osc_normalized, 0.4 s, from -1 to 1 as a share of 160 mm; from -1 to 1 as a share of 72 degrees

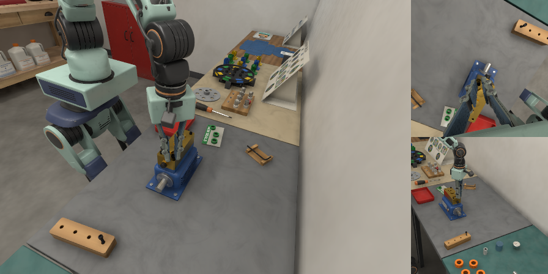R 461 -180 154, 1 0 -100, -75 -66 -1, 14. Base. Camera 650 -516 541, -22 73 -64, 92 37 10

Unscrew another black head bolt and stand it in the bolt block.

[0.046, 0.040, 0.003, 0.000, -0.003, -0.065, 0.92, -0.001, 0.000, -0.001]
